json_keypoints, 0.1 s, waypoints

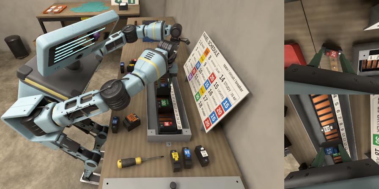R 575 69 1009, 0 1 -100, 100 7 0, 43. L 630 459 938, 0 1 -100, -23 -97 -1, 54. Base. Camera 564 -608 1565, -11 72 -68, 99 13 -2
{"right": {"points": [575.5, 67.9, 1128.7, 543.7, 66.4, 1008.8, 606.5, 70.8, 1008.6]}, "left": {"points": [630.1, 457.9, 1058.3, 621.3, 422.8, 938.0, 638.1, 495.2, 938.6]}, "base": [0.0, 0.0, 0.000]}

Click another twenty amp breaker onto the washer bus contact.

{"right": {"points": [575.2, 67.2, 1129.1, 549.0, 66.5, 1009.2, 601.0, 70.0, 1009.1]}, "left": {"points": [630.0, 457.9, 1052.2, 621.0, 422.6, 931.9, 638.5, 494.9, 932.4]}, "base": [-0.2, 0.1, 0.000]}
